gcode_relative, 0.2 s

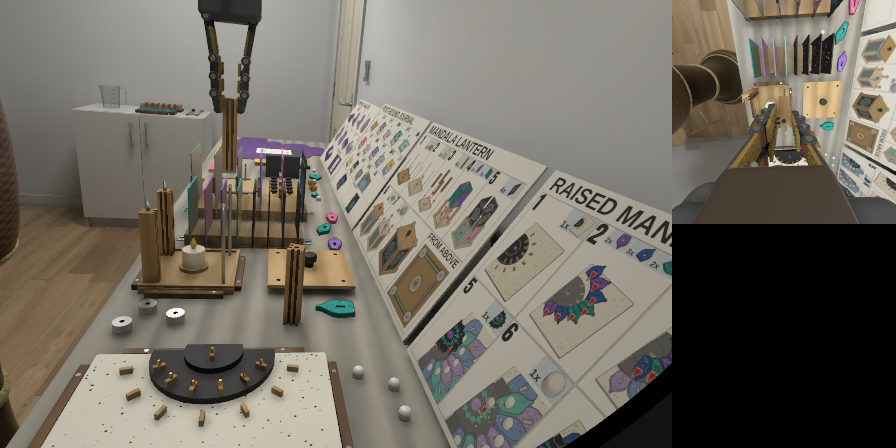R 539 192 293, 0 0 -100, 94 34 0, 21. Base. Camera 868 -489 359, -18 92 -34, 97 22 9

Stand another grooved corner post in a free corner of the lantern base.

G91 G1 X0.2 Y0.5 Z-8.0 A0.0 B0.0 C0.0 S10.3
